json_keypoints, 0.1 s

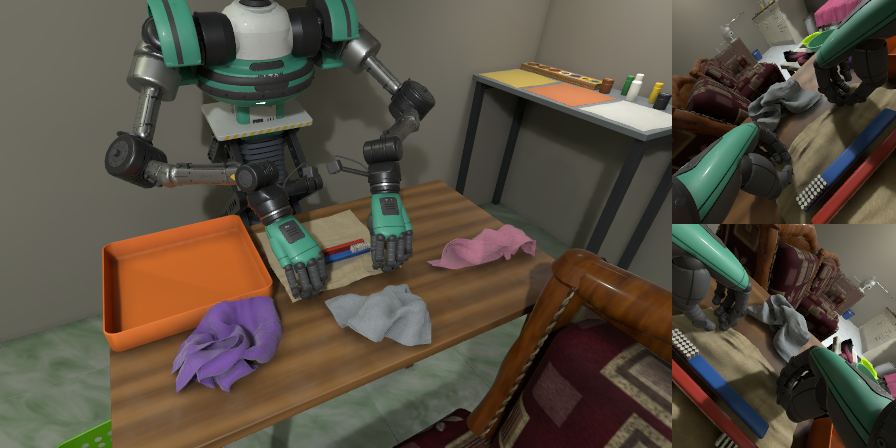R 606 -113 13, 2 6 -100, 98 20 3, 0, tips 17 46 118, 21 59 122, 4 63 123, -12 64 122, -27 66 110. L 609 36 13, 0 -8 -100, -96 29 -3, 7, tips 16 -40 120, 20 -60 123, 4 -65 124, -12 -64 122, -28 -66 109. Base. Camera 1140 -333 541, -73 38 -56, 46 89 1
{"right": {"points": [603.4, -120.7, 132.4, 595.6, -115.0, 12.4, 615.5, -110.9, 13.0], "thumb": [16.7, 45.5, 118.1], "index": [21.1, 58.9, 122.3], "middle": [4.4, 62.8, 123.0], "ring": [-12.2, 63.8, 121.6], "little": [-27.5, 65.8, 109.5]}, "left": {"points": [608.4, 45.2, 133.0, 595.9, 39.5, 13.0, 621.7, 31.6, 13.8], "thumb": [16.1, -40.3, 120.2], "index": [20.3, -59.5, 123.5], "middle": [4.2, -64.8, 123.5], "ring": [-12.3, -64.0, 121.5], "little": [-27.8, -66.3, 109.3]}, "base": [0.0, 0.0, 0.000]}

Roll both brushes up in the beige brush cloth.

{"right": {"points": [603.7, -120.7, 132.0, 592.6, -115.6, 11.9, 618.8, -110.3, 12.6], "thumb": [16.3, 40.2, 121.3], "index": [21.1, 60.3, 123.6], "middle": [4.4, 63.2, 124.3], "ring": [-12.1, 60.8, 121.6], "little": [-27.5, 62.8, 109.5]}, "left": {"points": [608.6, 45.2, 132.6, 586.7, 42.4, 12.4, 631.4, 28.8, 13.6], "thumb": [14.8, -25.7, 123.8], "index": [20.5, -68.0, 124.9], "middle": [4.1, -67.9, 124.9], "ring": [-12.3, -67.9, 121.5], "little": [-27.0, -70.2, 109.3]}}
